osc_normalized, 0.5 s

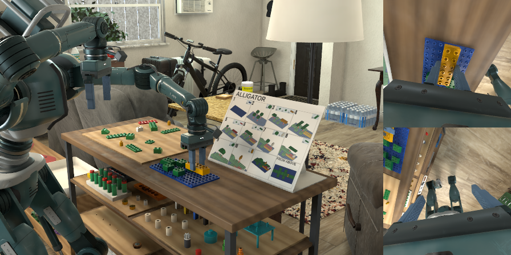R 331 -120 327, 0 0 -100, 0 -100 0, 110. L 583 101 53, -1 0 -100, -65 -76 0, 30. Base. Camera 825 -1292 590, -18 95 -27, 98 18 -1

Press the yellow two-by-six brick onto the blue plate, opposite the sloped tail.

[0.000, 0.000, 0.000, 0.000, 0.000, 0.000, -1.00, -0.009, 0.009, -0.131, 0.000, 0.000, 0.000, 1.00, 0.000, 0.000, 0.000]
